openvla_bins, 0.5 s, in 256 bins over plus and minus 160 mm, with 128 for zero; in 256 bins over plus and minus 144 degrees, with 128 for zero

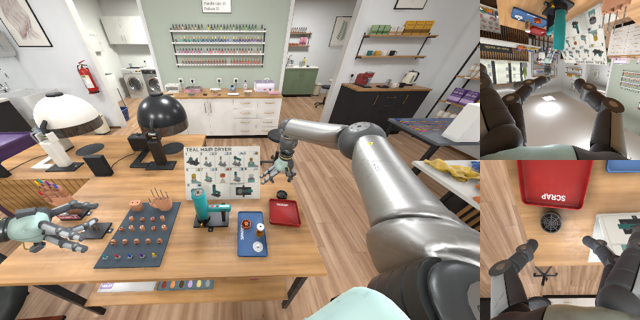R 218 107 849, 1 80 59, -100 4 -4, 71, tips 0 -45 145, 23 102 130, 0 43 146, -23 102 130. L -460 167 493, 78 -4 62, -55 -50 67, 43, tips 0 32 145, 23 -103 129, 0 -29 147, -23 -103 129. Base. Head -24 36. Camera 729, 0 -80 -59

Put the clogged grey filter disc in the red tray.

51 105 77 128 124 125 143 128 128 128 128 128 128 128 128 128 128 128 127 128 128 128 128 128 128 88 128 128 128 128 128 128 128 128 128 128 128 128 128 128 128 128 128
